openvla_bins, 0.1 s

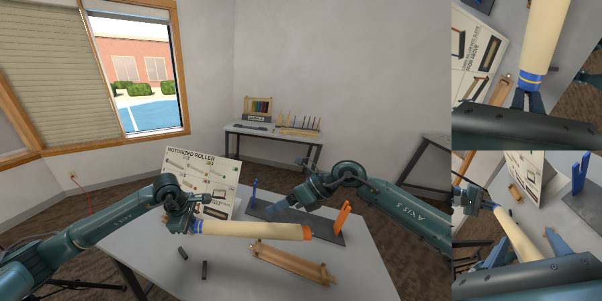R 156 173 463, -65 57 50, 64 5 77, 74. L -108 260 508, 21 79 58, -13 61 -78, 10. Base. Camera 608, 0 -89 -45

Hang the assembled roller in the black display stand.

124 131 126 137 126 116 172 128 128 128 128 128 128 0 128 128 128
